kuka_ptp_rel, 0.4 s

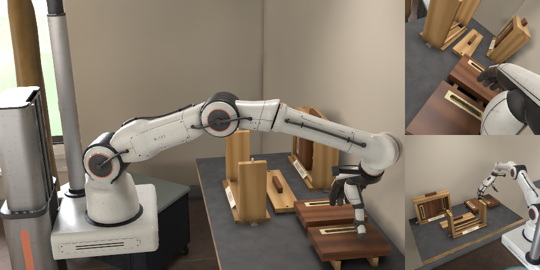R joints 18 61 46 0 104 -146, 735 -101 117, -2 -5 -100, 1 100 -5, 136, tips 21 -38 162, 30 168 164, 6 167 166, -18 168 161, -40 163 134. Torso joints 516. Base. Camera 198 -1357 880, 9 93 -35, 99 -11 -3

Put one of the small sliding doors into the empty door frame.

PTP_REL {A1 0.99, A2 2.00, A3 -2.02, A4 0.83, A5 2.18, A6 -2.02}
SET_thumb({thumb_x 0.1, thumb_y 7.6, thumb_z 3.7})
SET_index({index_x -0.1, index_y -8.9, index_z 6.0})
SET_middle({middle_x 0.1, middle_y -7.9, middle_z 4.8})
SET_ring({ring_x 0.1, ring_y -8.2, ring_z 5.8})
SET_little({little_x -0.4, little_y -6.1, little_z 5.5})
